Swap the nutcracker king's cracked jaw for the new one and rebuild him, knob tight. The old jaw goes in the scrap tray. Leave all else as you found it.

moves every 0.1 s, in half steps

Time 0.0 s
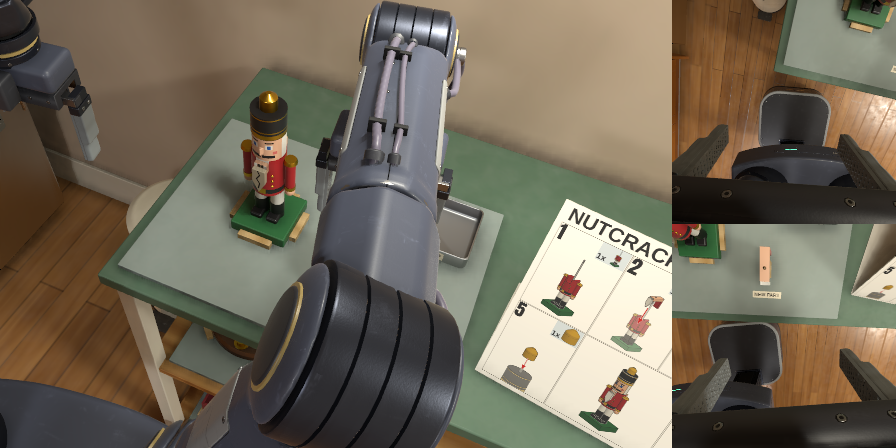C552 R520643365500600500597500475110e507578288 L423639383500600500597500475110e363576334

R498498499 L498498499
R498492499 L498494499
R498480499e500482500 L498480499e500482500
R500464497e500464500 L500464497e500464500
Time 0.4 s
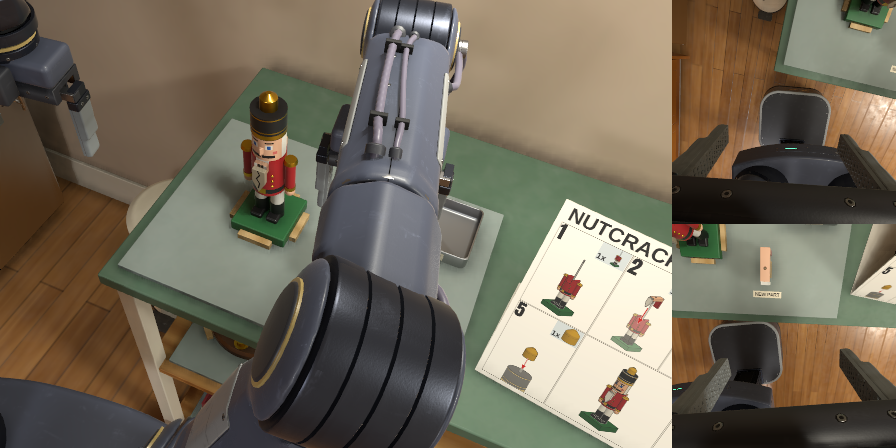C552 R520640365500600500597500475110e507578288 L423636384500600500597500475110e363576334

R500456497e500454500 L500456497e500454500
R500464497e500460500 L497464498e500460500
R498476499e500474500 L498476499e500474500
hold
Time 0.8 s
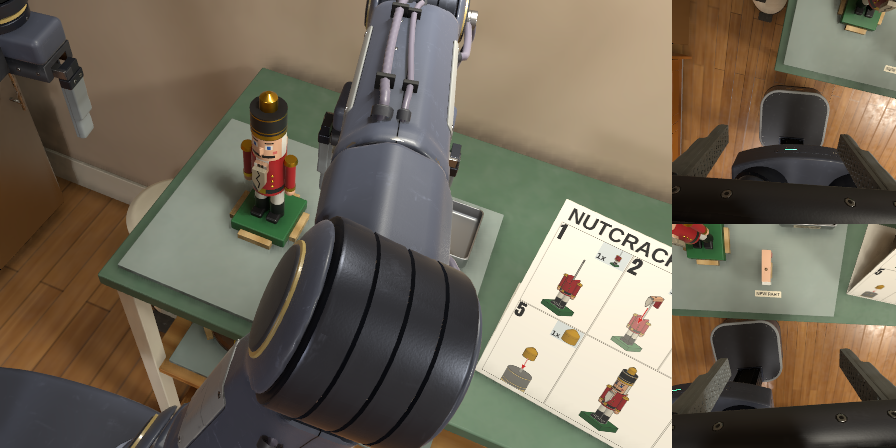C552 R520634365500600500597500475110e507569288 L423630384500600500597500475110e363567334

hold
hold
B501495501
B505483504
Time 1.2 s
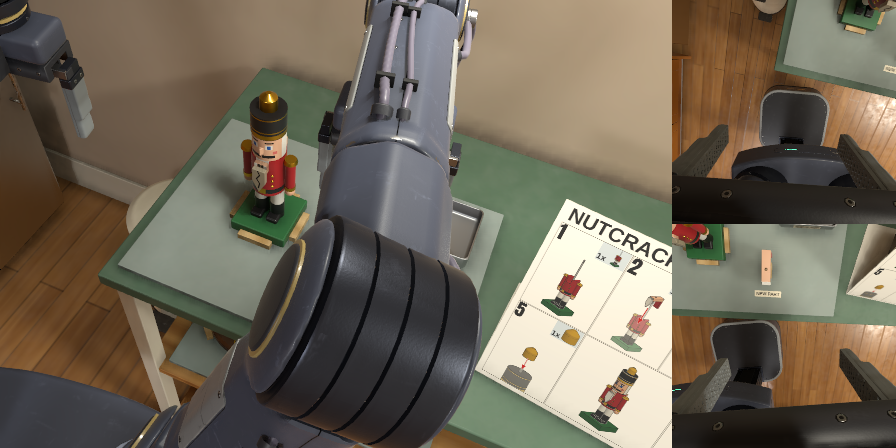C552 R520633365500600500597500475110e507569288 L424630383500600500597500475110e363567334

B510467508
B514455511
B514452512
B513457511
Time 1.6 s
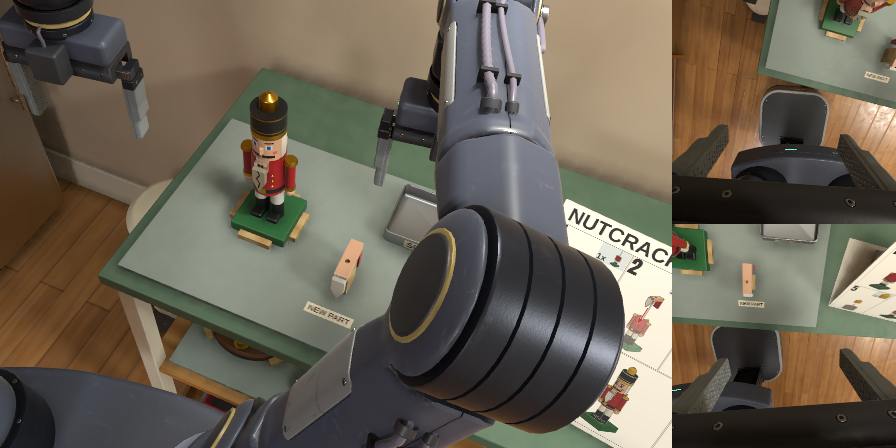C552 R537634369500600500598500478110e524569291 L440630384500600500598500478110e379567333

B509470508
B504487503
hold
hold
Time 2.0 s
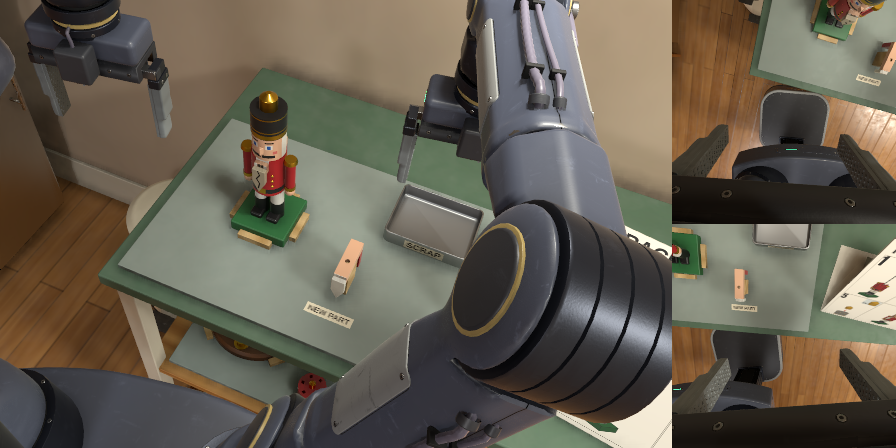C552 R541633370500600500598500479110e532569292 L444630385500600500598500479110e386567332

hold
hold
hold
hold
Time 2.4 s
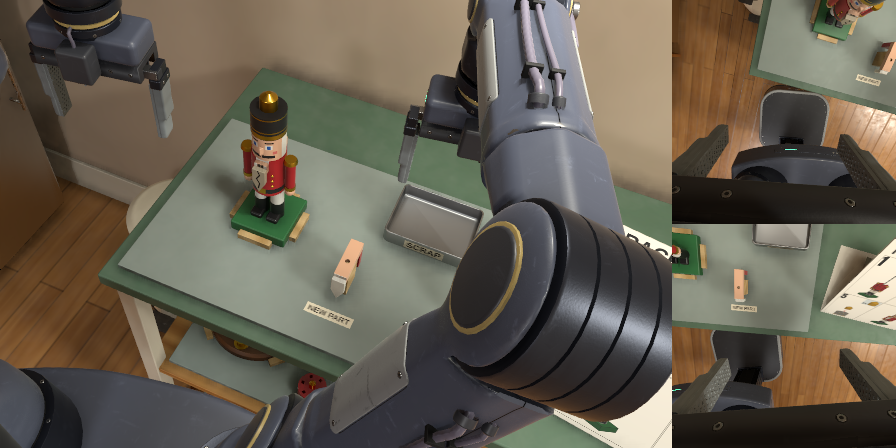C552 R542634370500600500598500479110e532569292 L445630385500600500598500479110e386567333

hold
hold
R498500499500500500462 L498500499500502500460
R497506508500502500500 L503500502500510500460
R494516521500506500500 L508502506500522500460
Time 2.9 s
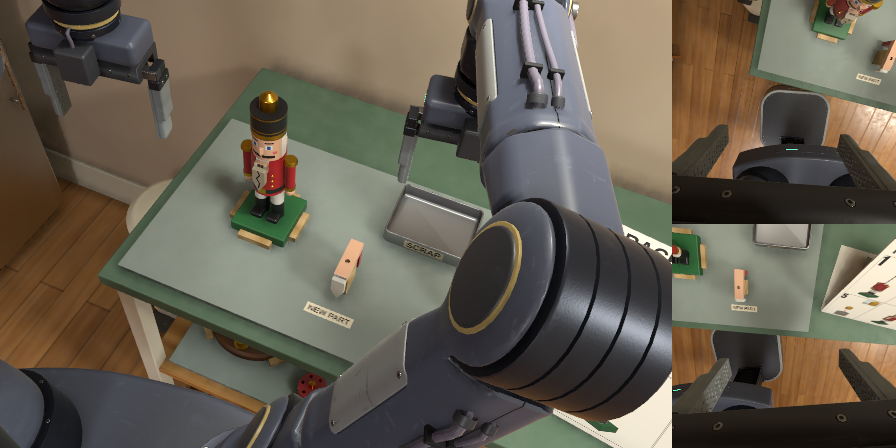C552 R542634370500600500598500479102e532570293 L445630385500600500597500476106e387567333

R491534544500512500500 L516506515500544500460
R489548563500516500500 L524508524500566500460
R486556573500518500500 L533512533500586500465
R488554571501518498500 L537514537500598500500
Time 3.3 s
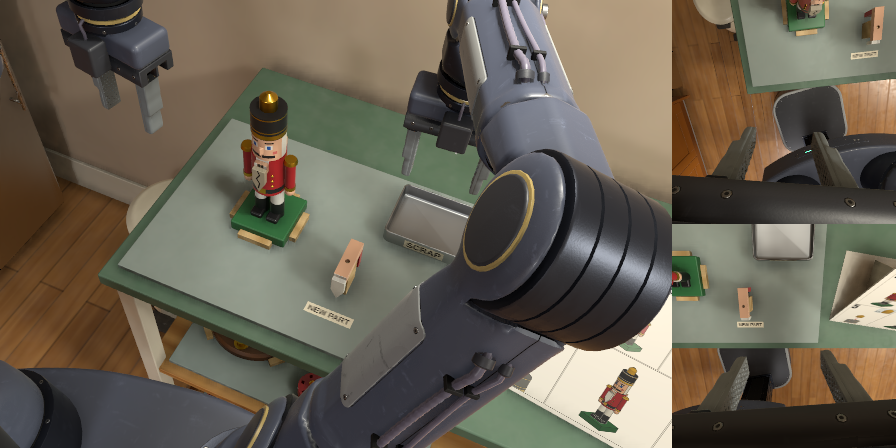C552 R540643382500600499595500469072e536572305 L450632390500600500579500438048e391568338

R490542553501514498500 L537514537500602500500
R491524531503508500500 L537514537500604500500
R495510514 L537514537501608498500
L539514538501608498500
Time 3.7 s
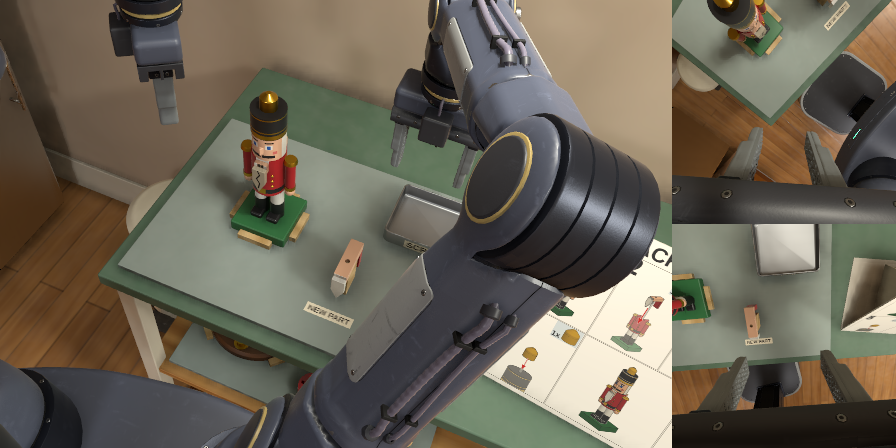C552 R538650390500600500593500462072e537574313 L458635398500600500516500401042e398571348

R498498499500500500500 L539512538501604498500
R500498497 L539514538500606500500
L539514538500604500500
L538514539501604498500
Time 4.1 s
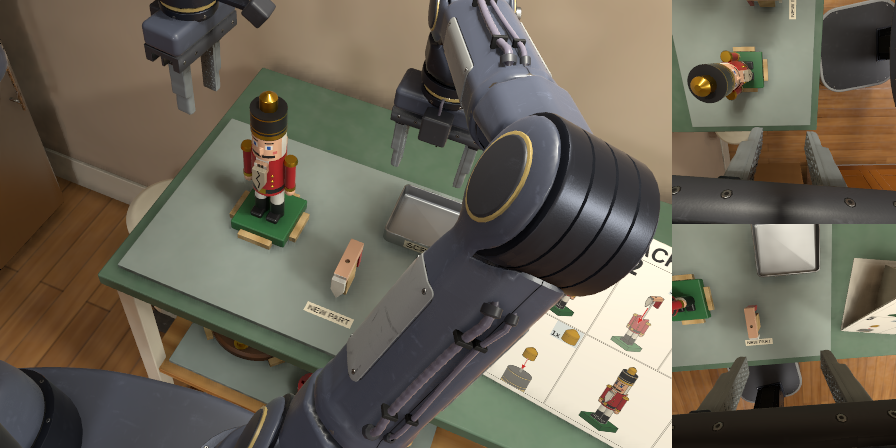C552 R538650390500600500593500462072e537574314 L466638406500600499445499416042e404576359

L538514539501604498500
L538514539501606498500
L539514538500604500500
L537516537500606500500
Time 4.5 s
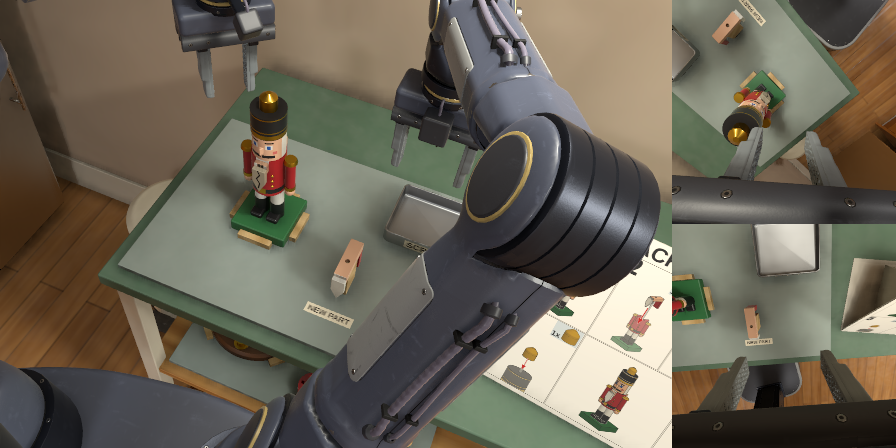C552 R538650390500600500593500462072e537574314 L474641415500600500403500475042e411583369

L539518538501606498500
L537516537501602498500
L534516534501594498500
L529514528500580500500
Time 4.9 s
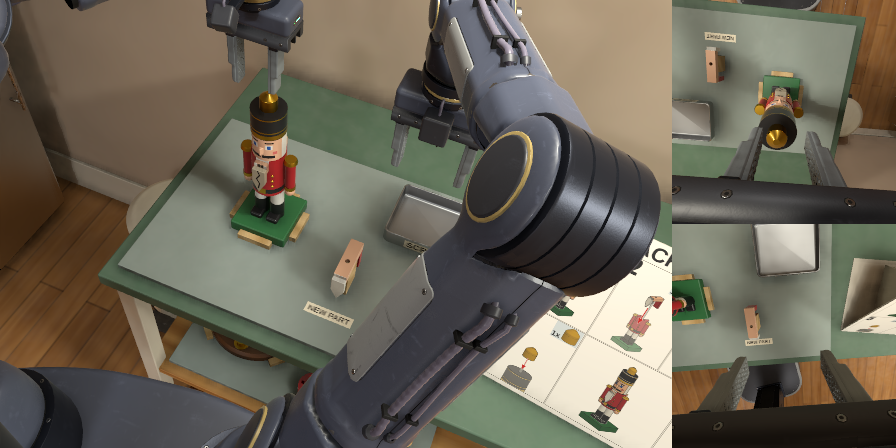C552 R538650390500600500593500462072e537574313 L482645422500600500410500544042e419592377

L520512520500558500500
L511506511501536498500
L505502504501516498500
L500498500
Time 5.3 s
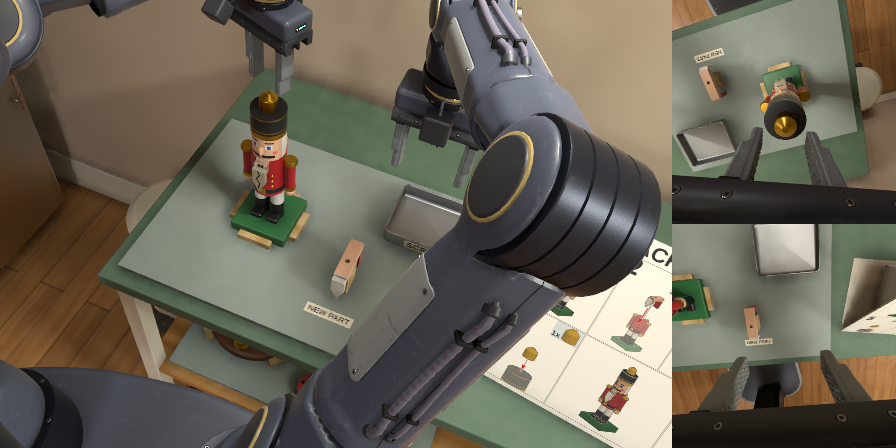C552 R538650390500600500593500462072e537574313 L485647426500600500428500569042e423596379

hold
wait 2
L497498498
R497498498 L495498496
hold
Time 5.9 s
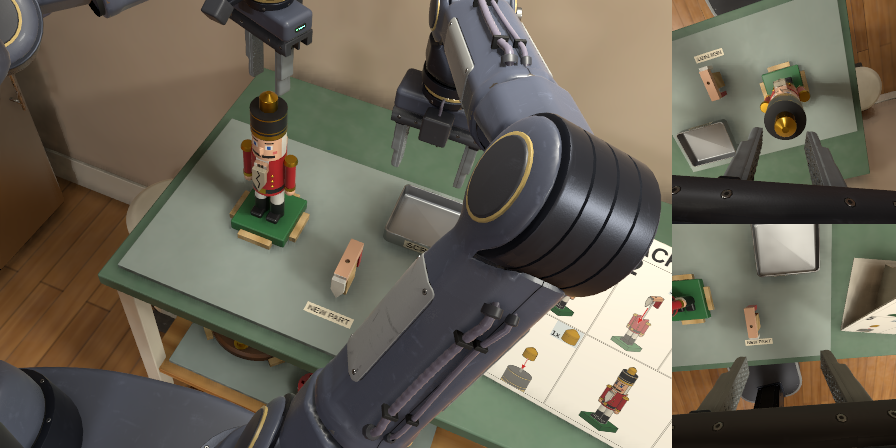C552 R538650390500600500593500462072e537574313 L485646426500600500427500569042e423596379

hold
R497498498
hold
L497498498500502500496
L497506498500510500500
L497518500500516500500e488524521
